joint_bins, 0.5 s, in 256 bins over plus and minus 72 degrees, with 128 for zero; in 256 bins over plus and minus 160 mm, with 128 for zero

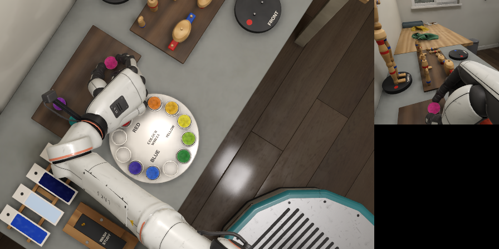R joints -11 65 63 139 -74 10, 848 -56 56, 57 -23 -79, -35 -94 3, 11, tips 21 43 176, 22 89 178, 9 61 100, -14 57 89, -30 57 80. Torso joints 523. Base. Camera 559 -19 1357, 5 -4 -100, -72 -70 0

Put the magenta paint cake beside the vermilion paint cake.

117 115 152 133 123 146 0 128 128 128 128 128 128 128 128 124 128 129 123 127 129 124 128 128 128 128
